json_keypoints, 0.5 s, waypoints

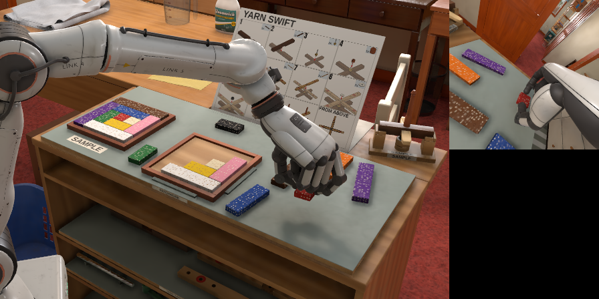R 695 28 925, 3 -3 -100, 70 -71 4, 15, tips 24 40 155, 25 90 157, 9 64 89, -14 60 81, -31 60 73. Base. Camera 287 -770 1563, 24 82 -52, 96 -27 1
{"arm": {"points": [692.1, 31.9, 1045.2, 682.7, 40.8, 924.6, 707.5, 15.6, 926.0], "thumb": [24.4, 40.1, 155.4], "index": [24.5, 90.2, 157.0], "middle": [9.4, 63.6, 89.3], "ring": [-14.5, 59.9, 80.8], "little": [-31.5, 59.6, 72.6]}, "base": [0.0, 0.0, 0.000]}

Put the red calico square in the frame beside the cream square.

{"arm": {"points": [624.6, 131.6, 1045.5, 619.4, 135.1, 925.3, 633.1, 120.4, 926.0], "thumb": [25.4, 48.1, 151.4], "index": [25.8, 82.6, 154.0], "middle": [9.3, 63.2, 89.8], "ring": [-14.9, 60.6, 80.0], "little": [-31.0, 59.6, 72.3]}, "base": [-0.1, 0.1, 0.000]}
